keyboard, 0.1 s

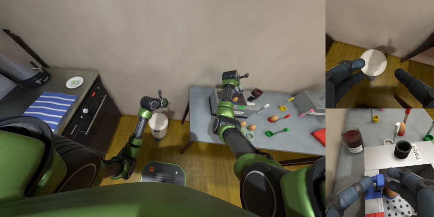R 597 633 567, 72 68 -16, -17 -5 -98, 23, tips 0 -21 145, 12 20 147, -12 20 146. L -12 679 469, -3 83 56, 100 0 6, 46, tips 0 32 145, 12 -31 146, -12 -31 146. Base. Camera 808, 0 85 53, 100 0 0

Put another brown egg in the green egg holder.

R> d1 r8 s9 q1 j1 z3 thumb 0 -5 1 index 0 4 0 middle 0 4 0
